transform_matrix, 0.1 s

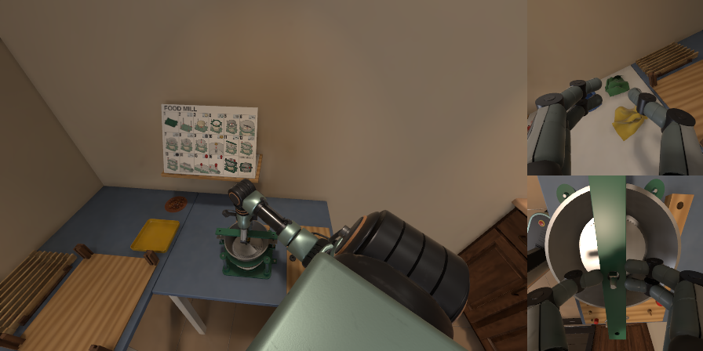R 467 -365 200, 0 -1 -100, 59 -80 0, 24, tips 0 -22 129, 12 18 130, -12 18 130. L 508 367 364, 84 43 -34, 29 -87 -39, 32, tips 0 25 145, 12 -24 147, -12 -24 147. Base. Head -48 40. Camera 110 -64 896, 51 -57 -64, -75 -66 0
right matrix: 0.804 0.595 -0.002 0.467 0.595 -0.804 -0.006 -0.365 -0.006 0.003 -1.000 0.200; gripper: 0.024; thumb: 0.000 -0.022 0.129; index: 0.012 0.018 0.130; middle: -0.012 0.018 0.130
left matrix: 0.461 0.293 0.837 0.508 -0.224 -0.874 0.430 0.367 0.858 -0.386 -0.338 0.364; gripper: 0.032; thumb: 0.000 0.025 0.145; index: 0.012 -0.024 0.147; middle: -0.012 -0.024 0.147
base: 0.000 0.000 0.000
head: -0.844 0.698

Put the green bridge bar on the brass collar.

right matrix: 0.804 0.595 0.004 0.467 0.595 -0.804 0.012 -0.364 0.010 -0.008 -1.000 0.198; gripper: 0.009; thumb: 0.000 -0.017 0.127; index: 0.012 0.014 0.129; middle: -0.012 0.013 0.128
left matrix: 0.461 0.294 0.837 0.508 -0.224 -0.875 0.430 0.367 0.858 -0.386 -0.338 0.364; gripper: 0.033; thumb: 0.000 0.026 0.145; middle: -0.012 -0.025 0.147
